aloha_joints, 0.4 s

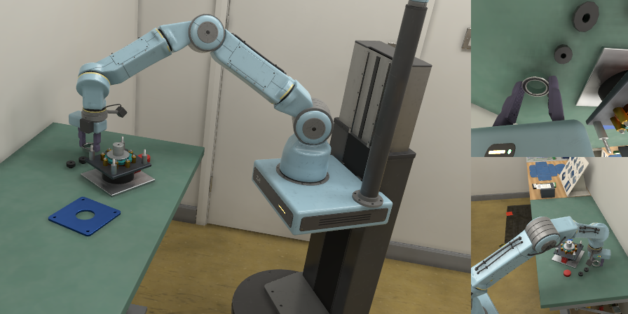R joints 22 52 24 73 -41 71 -58, 677 -108 34, -1 0 -100, -68 73 0, 40. Torso joints 474. Base. Camera 825 1254 692, -35 -83 -44, -93 34 11
[0.391, 0.903, 0.418, 1.274, -0.723, 1.234, -1.015, 0.56, 0.474, 0.000, 0.000, 0.000]

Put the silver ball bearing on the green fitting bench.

[0.406, 0.937, 0.440, 1.286, -0.751, 1.188, -0.974, 0.51, 0.474, 0.000, 0.000, 0.000]
